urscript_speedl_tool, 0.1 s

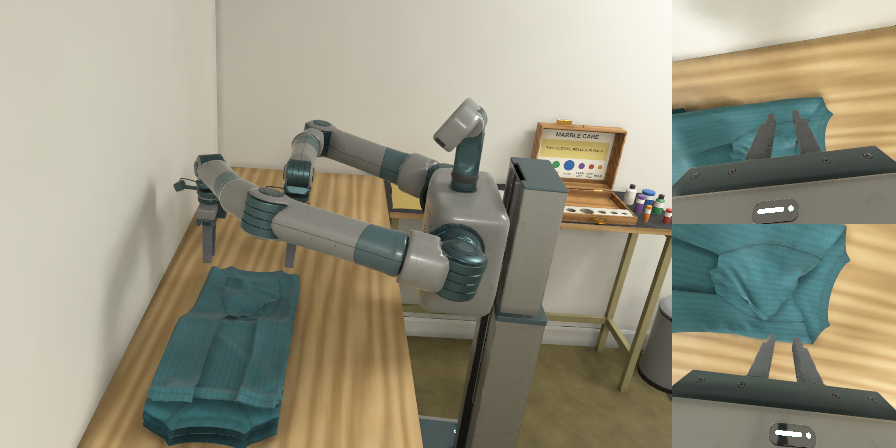R -72 869 1553, -5 100 0, 0 0 100, 32. L -298 869 1553, -4 100 0, 1 1 100, 32. Base. Camera 977, 3 44 90, 100 -6 0

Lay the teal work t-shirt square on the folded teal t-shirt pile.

speedl(in_tool([-0.009, 0.069, 0.044, 0.00, 0.00, 0.00]), a=5) # right
rq_move(192) # right
speedl(in_tool([-0.004, 0.064, 0.037, 0.00, 0.00, 0.00]), a=5) # left
rq_move(191) # left
set_base([0.000, 0.000, 0.00])
